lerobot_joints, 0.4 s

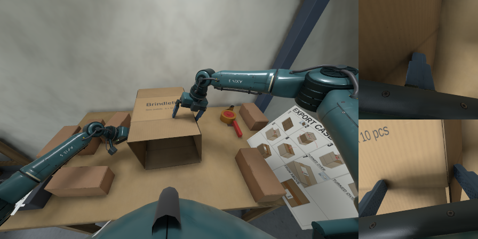R joints 98 26 -106 78 -71 63 43, 555 -68 230, 8 32 -94, 9 -95 -31, 110. L joints 37 45 -45 87 -95 56 -166, 538 187 101, 31 -62 -72, 17 79 -59, 0. Torso joints 485. Base. Head -4 41. Camera 112 -5 601, 75 -5 -66, -7 -100 0
{"right_j1.pos": 98.3, "right_j2.pos": 26.3, "right_j3.pos": -105.7, "right_j4.pos": 78.3, "right_j5.pos": -71.0, "right_j6.pos": 62.7, "right_j7.pos": 42.6, "right_grip.pos": 100, "left_j1.pos": 36.9, "left_j2.pos": 44.8, "left_j3.pos": -44.8, "left_j4.pos": 86.6, "left_j5.pos": -95.3, "left_j6.pos": 55.6, "left_j7.pos": -165.8, "left_grip.pos": 0, "t1.pos": 484.6, "forward.pos": 0.0, "left.pos": 0.0, "turn_left.pos": 0.0, "pan.pos": -4.0, "tilt.pos": 41.1}

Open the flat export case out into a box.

{"right_j1.pos": 97.3, "right_j2.pos": 25.7, "right_j3.pos": -106.4, "right_j4.pos": 77.8, "right_j5.pos": -71.7, "right_j6.pos": 62.1, "right_j7.pos": 42.7, "right_grip.pos": 99, "left_j1.pos": 39.7, "left_j2.pos": 49.9, "left_j3.pos": -42.7, "left_j4.pos": 91.1, "left_j5.pos": -92.9, "left_j6.pos": 60.1, "left_j7.pos": -163.0, "left_grip.pos": 0, "t1.pos": 484.1, "forward.pos": 0.0, "left.pos": 0.0, "turn_left.pos": 0.0, "pan.pos": -4.0, "tilt.pos": 41.1}
